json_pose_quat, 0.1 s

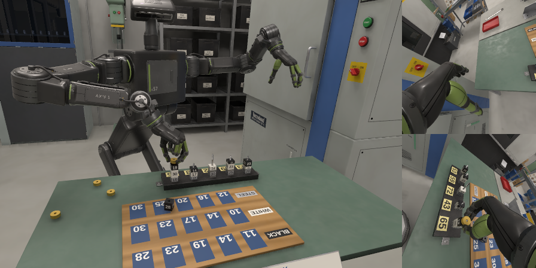R 398 -185 107, 0 -1 -100, 76 65 0, 18, tips 14 30 124, 24 64 125, 6 62 124, -10 42 56, -22 42 51. L 501 329 336, 0 0 -100, -100 0 0, 96, tips 15 12 123, 21 -106 124, 4 -106 125, -13 -107 122, -28 -104 102. Base. Camera 994 -674 480, -65 68 -34, 71 70 3
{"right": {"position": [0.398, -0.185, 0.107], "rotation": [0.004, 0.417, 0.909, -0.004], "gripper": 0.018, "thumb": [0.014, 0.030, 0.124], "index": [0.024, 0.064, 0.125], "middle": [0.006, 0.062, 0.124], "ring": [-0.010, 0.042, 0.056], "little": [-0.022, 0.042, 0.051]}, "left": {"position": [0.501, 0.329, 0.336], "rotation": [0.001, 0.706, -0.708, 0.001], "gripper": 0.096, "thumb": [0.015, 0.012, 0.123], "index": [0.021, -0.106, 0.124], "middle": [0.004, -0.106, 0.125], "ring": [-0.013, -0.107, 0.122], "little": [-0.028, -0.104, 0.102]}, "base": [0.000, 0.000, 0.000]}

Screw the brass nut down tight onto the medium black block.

{"right": {"position": [0.397, -0.185, 0.104], "rotation": [0.002, 0.571, 0.821, 0.000], "gripper": 0.003, "thumb": [0.018, 0.042, 0.121], "index": [0.023, 0.057, 0.123], "middle": [0.006, 0.058, 0.123]}}
